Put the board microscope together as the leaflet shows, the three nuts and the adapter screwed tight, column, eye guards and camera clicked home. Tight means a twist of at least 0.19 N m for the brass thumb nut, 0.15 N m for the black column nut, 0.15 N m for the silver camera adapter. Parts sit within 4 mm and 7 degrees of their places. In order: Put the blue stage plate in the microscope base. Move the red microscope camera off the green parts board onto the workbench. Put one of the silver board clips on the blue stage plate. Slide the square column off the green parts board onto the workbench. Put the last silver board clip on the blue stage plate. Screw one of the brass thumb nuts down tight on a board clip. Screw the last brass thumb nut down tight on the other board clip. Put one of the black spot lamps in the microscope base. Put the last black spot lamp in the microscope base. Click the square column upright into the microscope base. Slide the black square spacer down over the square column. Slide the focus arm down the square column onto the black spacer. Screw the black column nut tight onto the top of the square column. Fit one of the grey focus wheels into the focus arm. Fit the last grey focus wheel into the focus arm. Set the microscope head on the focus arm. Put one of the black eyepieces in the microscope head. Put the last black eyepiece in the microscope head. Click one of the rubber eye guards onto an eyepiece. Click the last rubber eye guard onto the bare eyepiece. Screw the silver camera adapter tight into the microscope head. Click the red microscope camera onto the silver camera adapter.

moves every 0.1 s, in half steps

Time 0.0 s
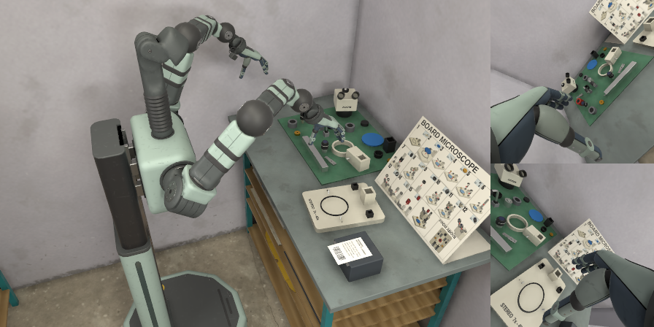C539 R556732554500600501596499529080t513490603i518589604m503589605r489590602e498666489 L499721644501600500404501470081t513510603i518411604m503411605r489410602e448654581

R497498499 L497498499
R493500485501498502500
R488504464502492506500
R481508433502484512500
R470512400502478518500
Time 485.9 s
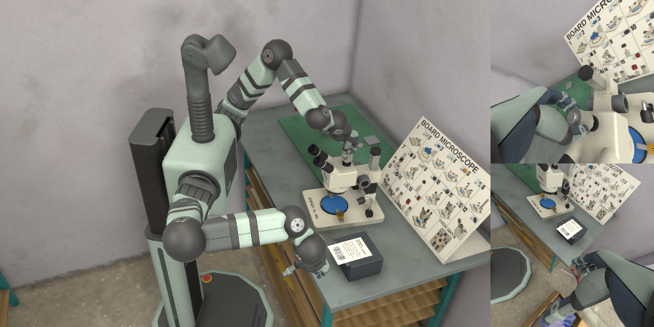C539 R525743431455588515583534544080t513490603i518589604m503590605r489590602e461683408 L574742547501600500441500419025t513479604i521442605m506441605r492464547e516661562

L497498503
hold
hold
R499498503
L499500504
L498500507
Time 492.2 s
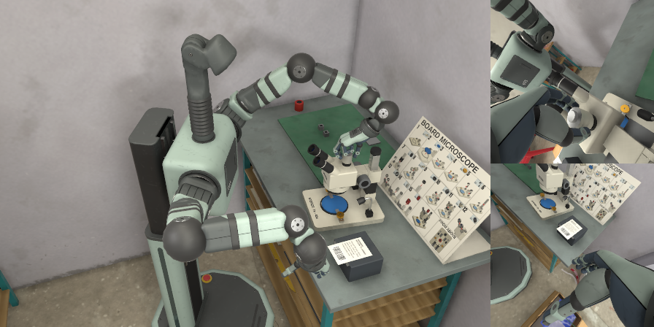C539 R525742431455588515583534544080t513490603i518589604m503590605r489590602e461683408 L574745547501600501600499506035t513484605i521436605m506436605r492465548e534677571

L496496501500394500500i499498500m499498500r500501505
L499498503499394498500i499500500m499501500r500501505
L499498503499394498500r500501504
L499498503500392500500i500501500
L499498503500392500500r500500502
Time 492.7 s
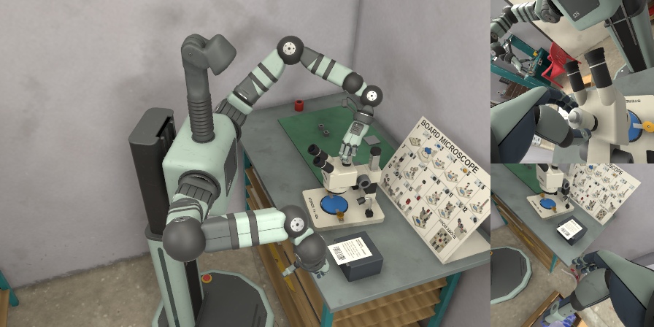C539 R525742431455588515583534544080t513490603i518589604m503590605r489590602e461683408 L575744547500600502556499583037t513486605i520436605m505436605r492466554e528674596

L499498503501394497500
L498498501501394497500e448494567
L498498501499394498500
L499498503499394498500
L498498501501392497500
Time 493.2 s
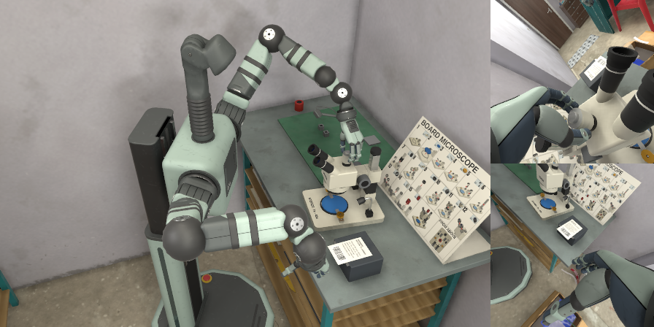C539 R525742432455588515583535544080t513490603i518589604m503590605r489590602e461683408 L574744548499600501451498587037t513486605i520436605m505436605r492466555e514671612

L500500500501392497500
L500498500501392497500
L500498500501392497500
L499498498499392498500
L497500499499392498500
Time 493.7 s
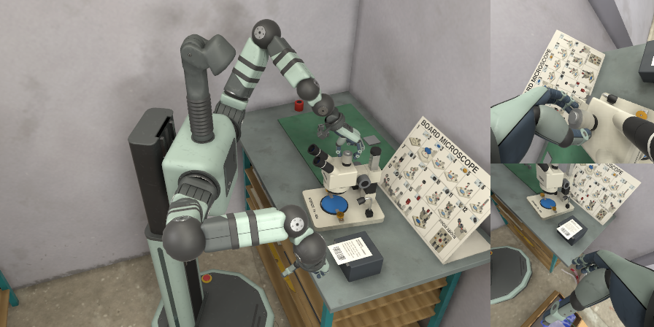C539 R525742431455588515583534544080t513490603i518589604m503590605r489590602e461683408 L574744547499600501400499504037t513486605i520436605m505436605r492466555e509659594

L498500501499392498500e513482370
L498500501499392498500
L499500503501392497500
L499500503501394497500
L498500501499410498500
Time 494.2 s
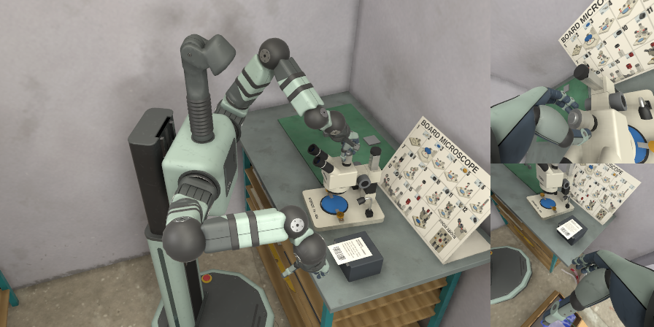C539 R525743431455588515583534544080t513490603i518589604m503590605r489590602e461683408 L574744547500600500435500424037t513486605i520436605m505436605r492466555e514660562

L498500501500432500500
L497500503500462500500
hold
L497498505500498500500
hold
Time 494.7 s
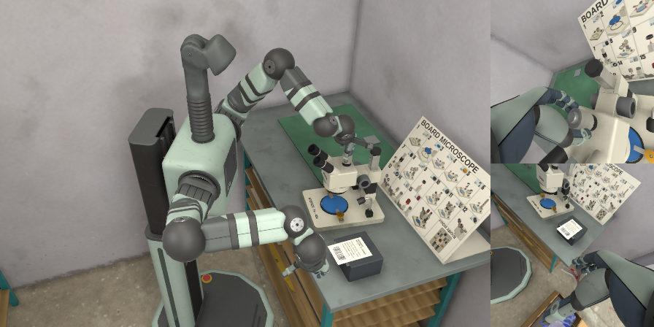C539 R525742431455588515583534544080t513490603i518589604m503590605r489590602e461683408 L574744547500600500463500407037t513486605i520436605m505436605r492466555e517664554

hold
L499502503499502498500t500498500i500501500m500501500
Lt500495500i500505500m500504500
L497500503499502498500
L497498503500504500500t500495500i500504500m500504500
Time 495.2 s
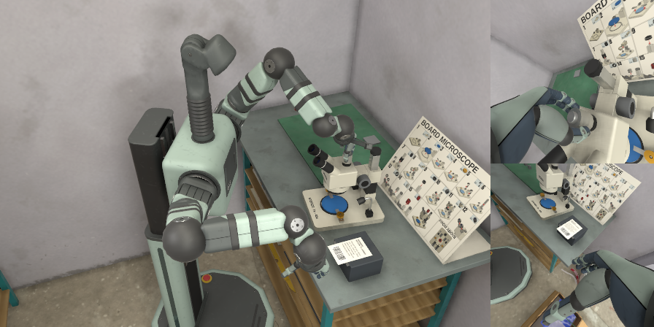C539 R525743431455588515583534544080t513490603i518589604m503590605r489590602e461683408 L574744547501600500463501407030t513482605i520440605m505439605r492466555e516664554

L499498503t500496500i500504500m500504500
L499500503500502500500t499501500i500499500m500504500
L499500503t500495499i500502500m500501500
L499498503497506499500t501486496i499506498m500504498r500500498
L499500503498524501500t501482495i499508498m500506497
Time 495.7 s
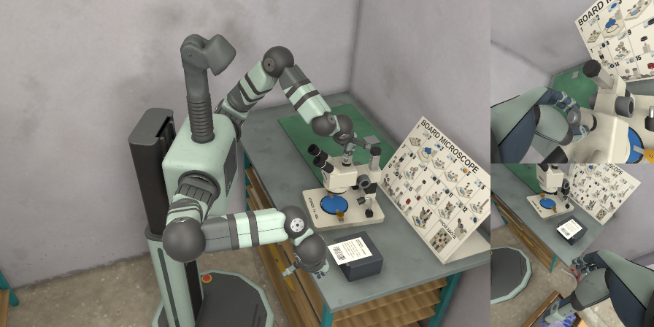C539 R525743431455588515583534544080t513490603i518589604m503590605r489590602e461683408 L574744547501600500459500409027t513480604i520441605m505441605r492466555e516663555

L499500503500548500500t501484496r500500497
L499498504500576500500i499508499m500507498
L499498504498598501500r500500498
L499498504498608501500t501483495i499508498m500508498r500500498
L499500504499610503500t501480494i499509497r500500498
